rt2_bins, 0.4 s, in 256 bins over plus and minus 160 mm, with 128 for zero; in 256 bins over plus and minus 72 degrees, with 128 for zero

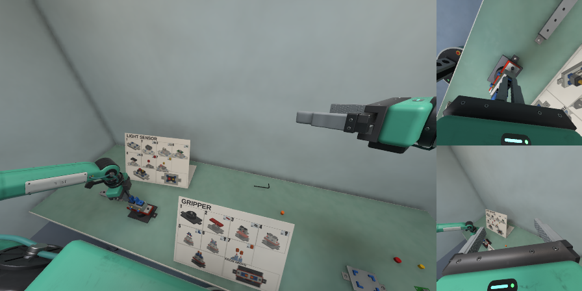R 436 -102 1507, 64 70 -32, 71 -69 -11, 110. L 389 551 991, 0 0 -100, 92 38 0, 8. Base. Head 15 40. Camera 137 24 1637, 74 20 -64, 26 -96 0

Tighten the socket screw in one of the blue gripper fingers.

0 128 128 128 128 128 128 0 133 128 128 128 128 45 255 128 128 128 128 128
